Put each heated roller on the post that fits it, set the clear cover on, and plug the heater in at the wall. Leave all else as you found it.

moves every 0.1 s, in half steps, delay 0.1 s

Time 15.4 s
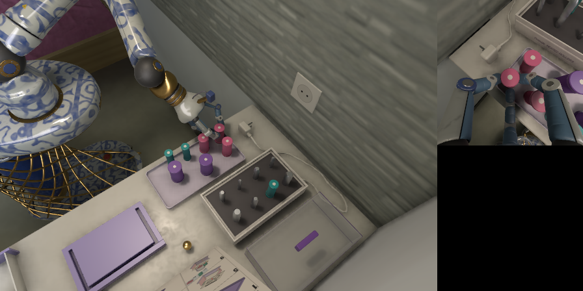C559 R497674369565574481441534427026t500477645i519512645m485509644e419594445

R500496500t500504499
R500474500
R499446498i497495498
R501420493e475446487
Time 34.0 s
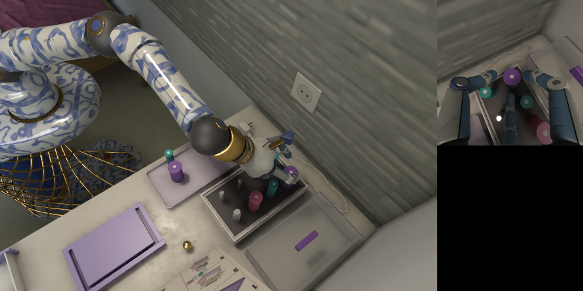C559 R538654329570571506473535411051t500466647i529517646m471517646e441602384

R427470548499518503500t500502500i499499500m501499500e472438605
R417488554500520504500e464442606
R414498553500520504500e458450598
R414502553500520504500e452456594
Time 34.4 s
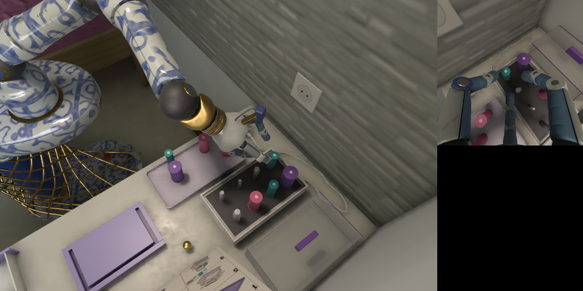C559 R520648340570571496459535416047t500469647i527516646m473516646e433586409

R415502555500520506500e448462587
R413500556500522506500e440464586
R414500553500522504500e436468581
R414500553500520504500e430474577
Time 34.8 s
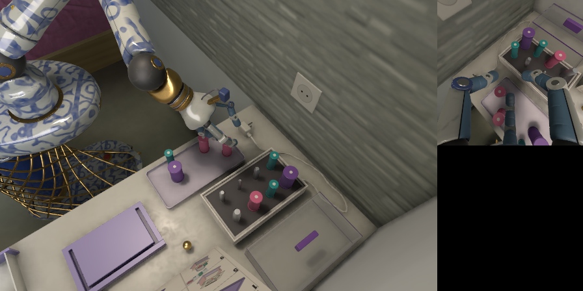C559 R503648350568573487447535423047t500469647i527516646m473516646e424580424

R418506552500520504500e430482571
R431530542500518504500e449498560
R450550530500512504500e477516544
R474556515500506504500
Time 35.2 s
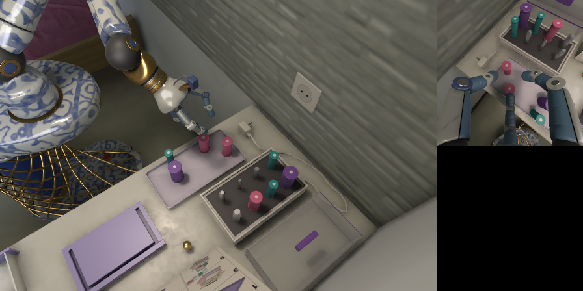C559 R486654361564574478436534431047t500469647i527516646m473516646e410577441

R491546504
R498526501
R500508500500500500500
hold
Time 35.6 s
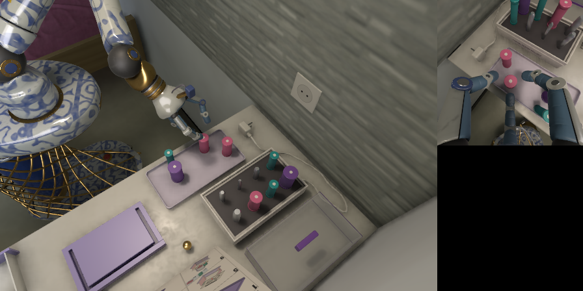C559 R485660362563574477435533431047t500469647i527516646m473516646e412581442

hold
R500516500
R497534499
R499544498
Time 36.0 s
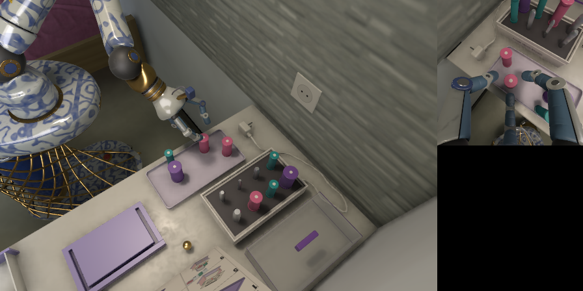C559 R485663362563574477435533432047t500469647i527516646m473516646e412582442

R500546500t500504500i498499500m502499500
R500542500t500506500i496498500m504498500
R498532501t500506499
R498516501t500505500i496498500m504498500
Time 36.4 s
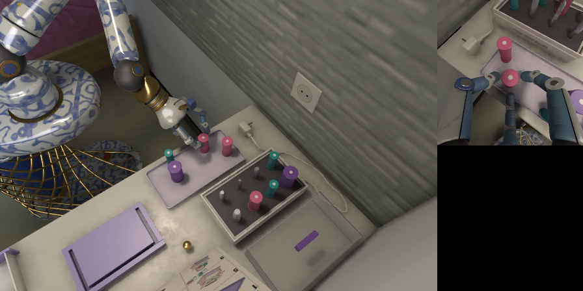C559 R485673362563574477435533431039t500474647i524514646m476514646e418590443

R499504498t500503500i496498500m504498500
Rt500501500i499499500m501499500
R500500500t500505498i495497498m505497498
Rt500506497i493496497m507496497
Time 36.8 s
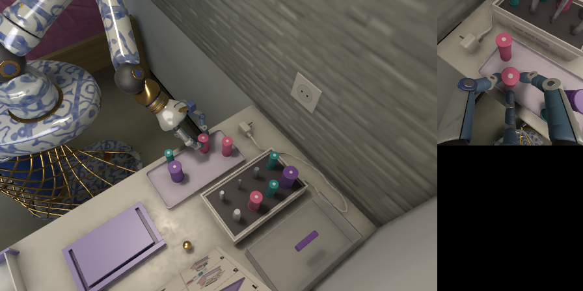C559 R485674361563574477435533431032t500477646i521513646m479512646e418590443

Rt500505498
Rm503498499
Ri495495498
R500496500e499502503
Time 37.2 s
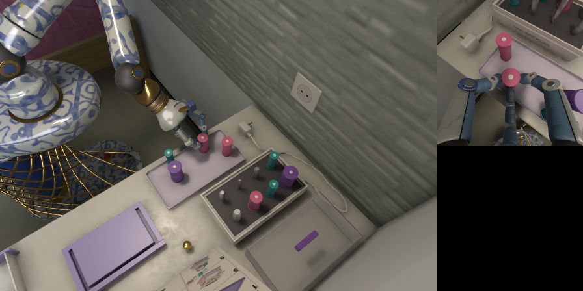C559 R485674361563574477435533431026t500478646i519513646m485509644e418590443

R502476499i496495498e491486499
R503450497e480462493
R504426488500502500500e473444483
R508412477e474438474
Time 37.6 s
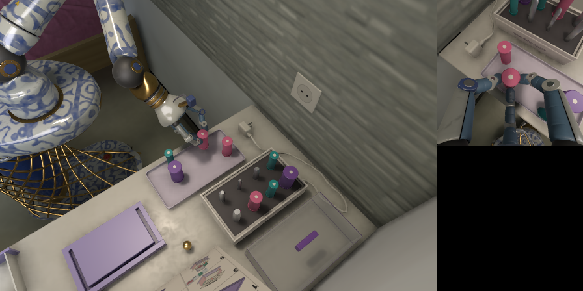C559 R486664360563574477435533432026t500478646i519513645m485509644e414583442

R515416457500504500500e489450463
R521426437500504500500i497494499e509466453
R525446420500506500500e529484445
R528466410500508500500e544500438
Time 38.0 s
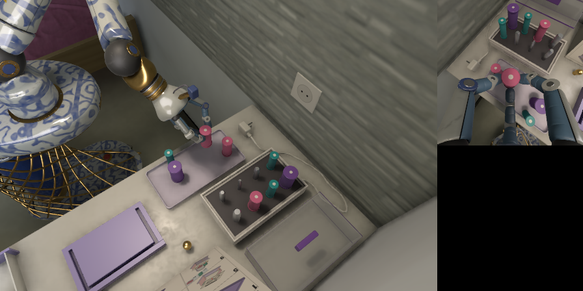C559 R489648347562575475433533434026t500478646i519513646m485509644e415575432

R531482403499508498500e551512431
R529494403499506498500e550520429
R529498408499506498500e547524431
R526502417499506498500e541524437
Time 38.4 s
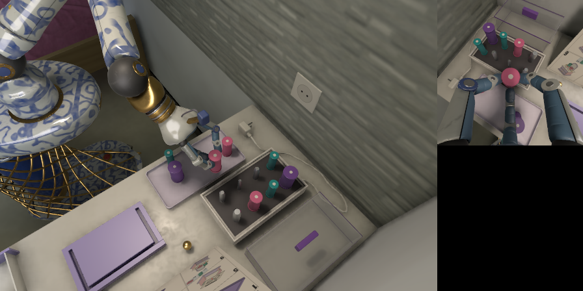C559 R495646326560575471429533438026t500478646i520512646m485509644e426579416

R517510443501504497500
R508518468
R503516486500502500500
R501510497i496493497
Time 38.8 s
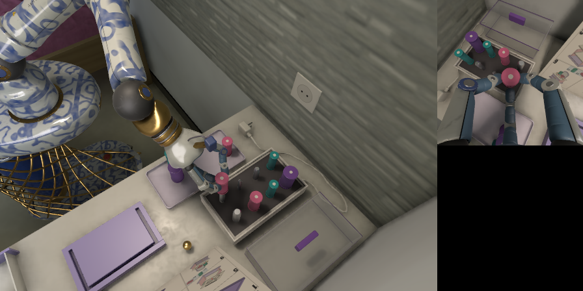C559 R498649317560575471428534439026t500478646i520512646m485509644e431582409

hold
hold
R500500500
hold
R500502500
